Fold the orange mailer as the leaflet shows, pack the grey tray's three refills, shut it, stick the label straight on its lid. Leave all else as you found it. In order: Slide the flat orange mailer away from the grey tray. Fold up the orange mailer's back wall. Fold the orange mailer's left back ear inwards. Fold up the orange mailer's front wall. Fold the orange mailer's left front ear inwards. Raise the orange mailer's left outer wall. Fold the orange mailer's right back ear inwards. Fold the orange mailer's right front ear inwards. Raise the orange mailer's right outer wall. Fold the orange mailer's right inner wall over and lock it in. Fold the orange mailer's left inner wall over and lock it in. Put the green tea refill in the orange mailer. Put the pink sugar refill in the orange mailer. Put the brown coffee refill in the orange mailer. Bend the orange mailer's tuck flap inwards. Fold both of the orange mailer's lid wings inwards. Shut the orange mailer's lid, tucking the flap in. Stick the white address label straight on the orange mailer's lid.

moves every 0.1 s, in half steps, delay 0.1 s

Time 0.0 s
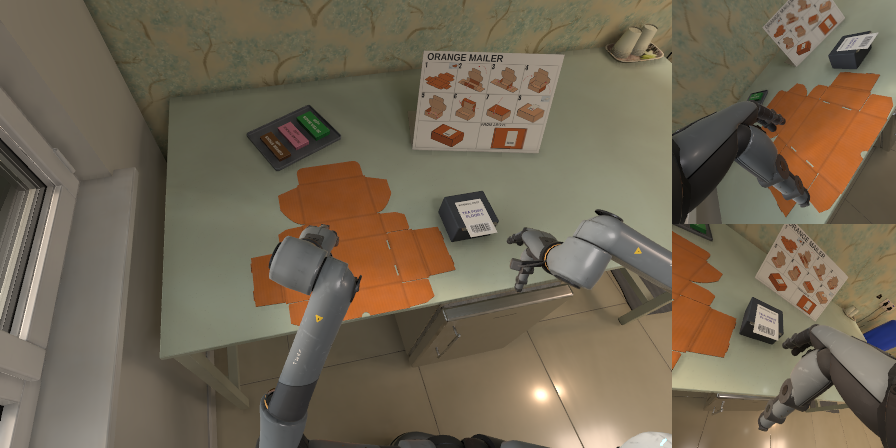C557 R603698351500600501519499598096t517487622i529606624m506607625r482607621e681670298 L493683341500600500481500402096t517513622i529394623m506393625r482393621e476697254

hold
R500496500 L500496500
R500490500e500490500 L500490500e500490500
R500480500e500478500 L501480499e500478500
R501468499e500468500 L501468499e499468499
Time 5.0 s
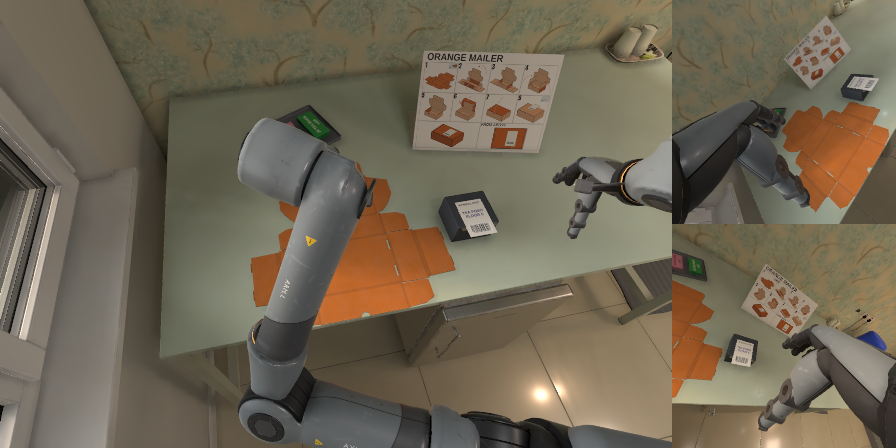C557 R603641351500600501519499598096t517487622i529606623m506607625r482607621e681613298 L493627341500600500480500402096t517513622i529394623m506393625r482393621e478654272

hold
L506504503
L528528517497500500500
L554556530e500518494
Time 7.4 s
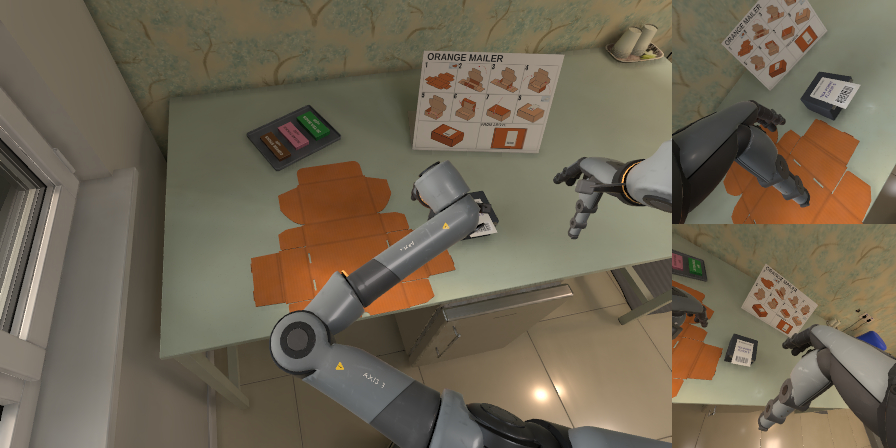C557 R603641351500600501519499598096t517487622i529606623m506607625r482607621e681613298 L552687373497599487480486403096t517513622i529394623m506393625r482393621e486656292

B500500510
B500500519
B500500529
R494498497 L494498497 B500500537
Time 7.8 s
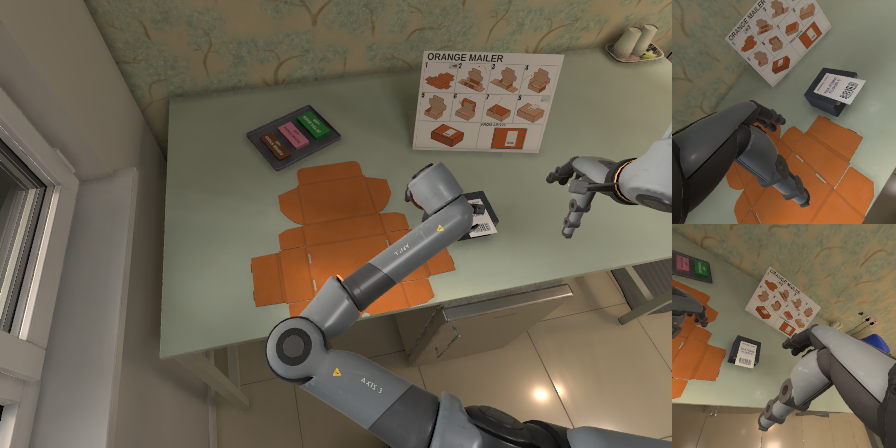C557 R598641351500600501515499599096t517487622i529606623m506607625r482607621e678613302 L546687371498599486485486402096t517513622i529394623m506393625r482393621e483656286

B500500545
L496500499 B500500551
B500500557
R500500500 B500500563
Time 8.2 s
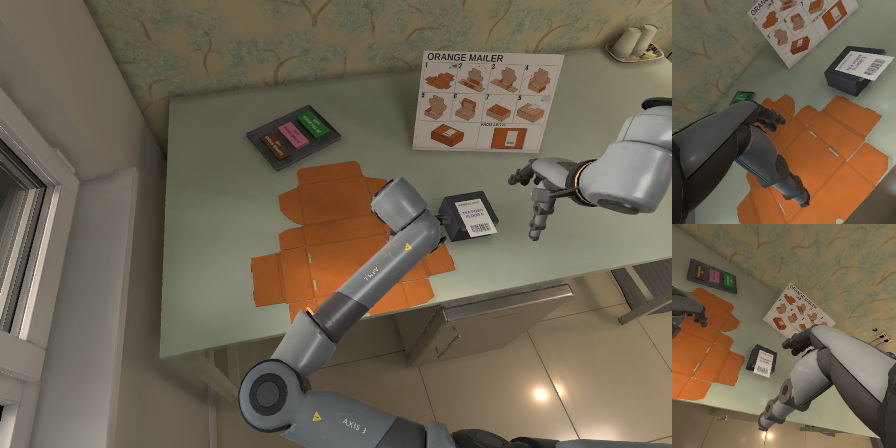C557 R578641349500600501500499600096t517487622i529606623m506607625r482607621e665613312 L524687362500599486499486401096t517513622i529394623m506393625r482393621e475656268

L500500497 B500500569
B500500573
B500500578
B500500581
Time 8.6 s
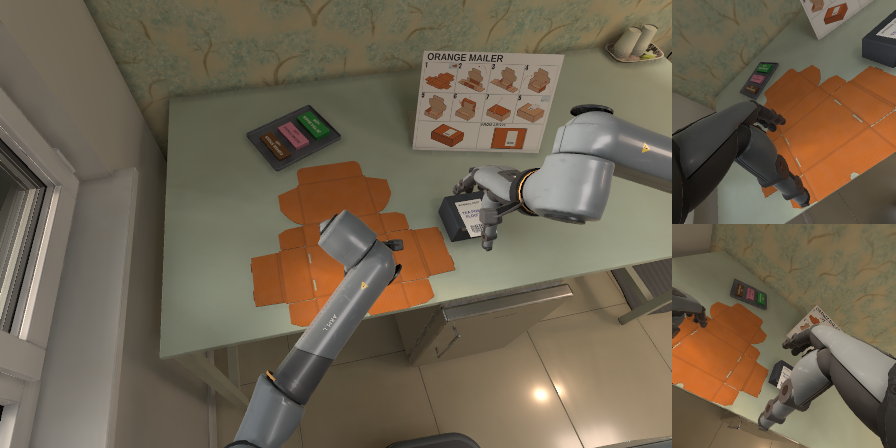C557 R552641342499600501479499598096t517487622i529606623m506607625r482607621e645613324 L497688342503599486520486403096t517513622i529394623m506393625r482393621e469656241

L499498499 B500500583
B500500585
B500500585
R500498497 B500500585
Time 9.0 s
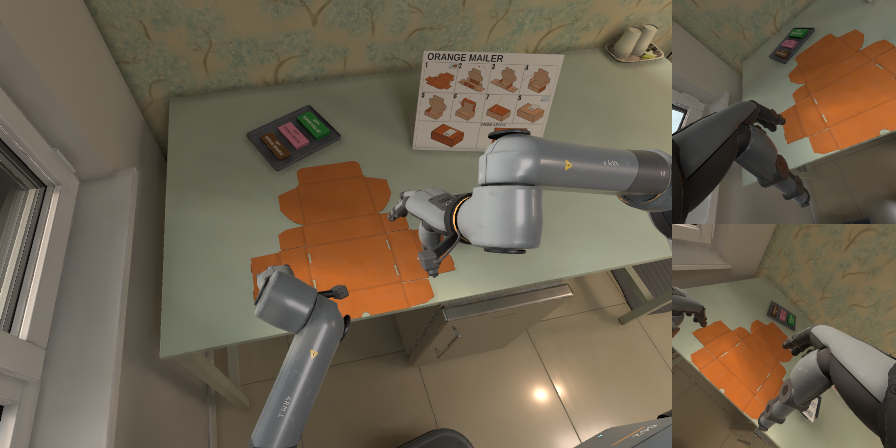C557 R525641327499600501455499589096t517487622i529606623m506607625r482607621e619613332 L471687313506599488544486411096t517513622i529394623m506393625r482393621e469656208

B500500584
B500500582
B500500578
R503500500 B500500574
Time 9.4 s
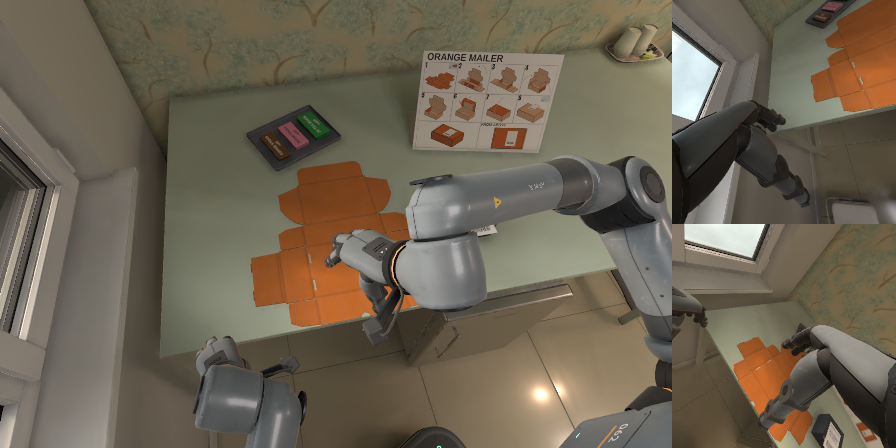C557 R502641305499600501435499576096t517487622i529606623m506607625r482607621e593613334 L453687279509599490564486424096t517513622i529394623m506393625r482393621e477656177

B500500569
B500500564
R503500503 L501500501 B500500557
B500500551
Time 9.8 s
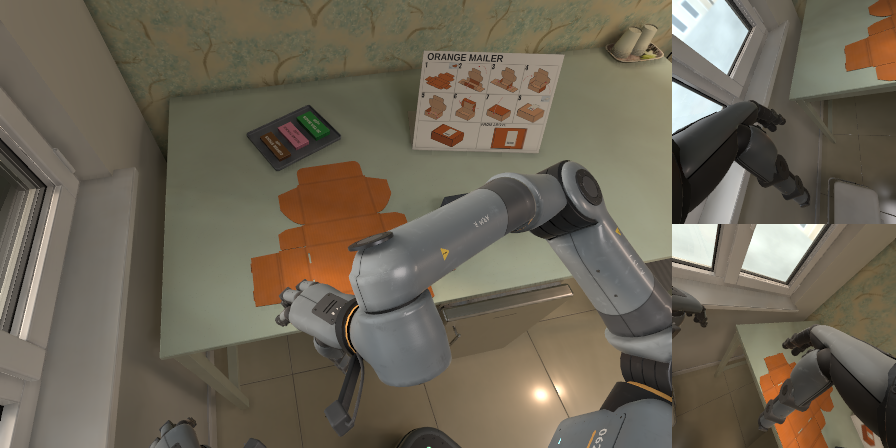C557 R489641285499600500422499562096t517487622i529606623m506607625r482607621e572613330 L446687250511599492577486438096t517513622i529394623m506393625r482393621e489656154

B500500544
L503498503 B500500536
B500500527
L501500504 B500500519
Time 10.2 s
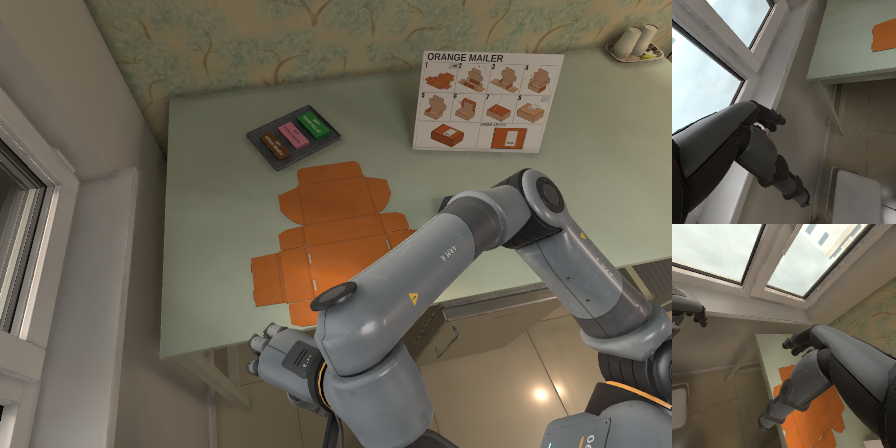C557 R483641272499600500415499553096t517487622i529606623m506607625r482607621e561613327 L444687233512599493584486447096t517513622i529394623m506393625r482393621e497656143

R501500504 B500500511
B501500502
R501500504 B506500492
L500500503 B515500480
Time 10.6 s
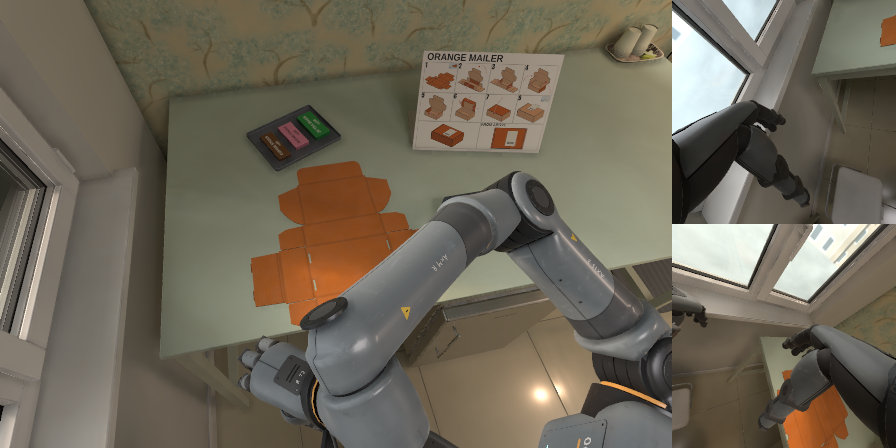C557 R482641271499600500414499552096t517487622i529606623m506607625r482607621e559613327 L444687231512599493584486448096t517513622i529394623m506393625r482393621e498656142

L497500506 B525499467
R493504510 L494504511 B533499456
R492504514 B540498447
L496502510 B547497440
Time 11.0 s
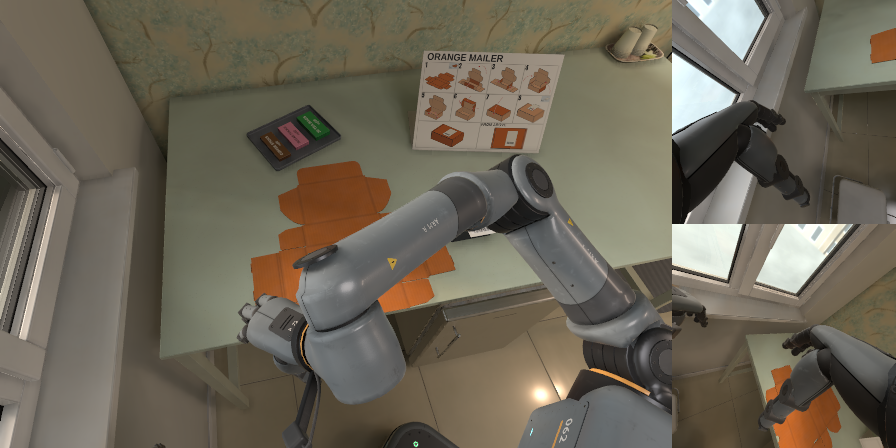C557 R477641292499600501421499562096t517487622i529606623m506607625r482607621e560613339 L434687257511599492578486438096t517513622i529394623m506393625r482393621e478656162

L500498506 B553497432
R503500506 B557496429
L503500503 B560496424
B562495420
